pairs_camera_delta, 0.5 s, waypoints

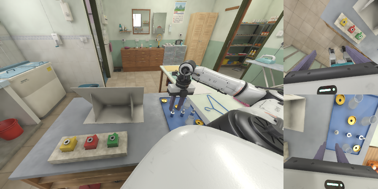R 203 86 584, -1 80 60, 99 -5 9, 39. L -348 95 119, 0 82 57, 62 -44 65, 128. Base. Head -52 34. Camera 537, 0 -82 -57

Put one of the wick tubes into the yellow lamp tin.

R: position x=+167 y=-23 z=+59 rotation rx=-2.3 ry=+0.4 rz=-0.6 | L: position x=+0 y=+0 z=+0 rotation rx=+0.0 ry=+0.0 rz=+0.1 | base forward=+0 left=+0 turn_left=+0.0 | head pan=+0.1 tilt=+0.0
